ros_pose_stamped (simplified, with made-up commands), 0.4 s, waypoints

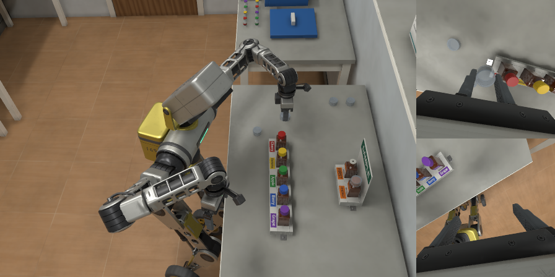R 281 -290 326, 0 0 -100, 0 -100 0, 110. L 334 327 152, 0 0 -100, 34 -94 0, 38. Base. Camera 588 -893 1469, -30 58 -76, 92 37 -8
right_pose: {position: {x: 0.2807, y: -0.2901, z: 0.3261}, orientation: {x: 1.000, y: 0.000, z: 0.000, w: 0.000}}
right_gripper: {position: 0.1100}
left_pose: {position: {x: 0.3341, y: 0.3267, z: 0.1517}, orientation: {x: -0.985, y: -0.175, z: 0.000, w: 0.002}}
left_gripper: {position: 0.0380}
base: {forward: 0.0000, left: 0.0000, turn_left: 0.000}

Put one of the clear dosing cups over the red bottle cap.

right_pose: {position: {x: 0.2807, y: -0.2903, z: 0.3257}, orientation: {x: 1.000, y: 0.000, z: 0.000, w: 0.000}}
left_pose: {position: {x: 0.3512, y: 0.2570, z: 0.1526}, orientation: {x: -0.985, y: -0.175, z: 0.000, w: 0.000}}
left_gripper: {position: 0.0358}
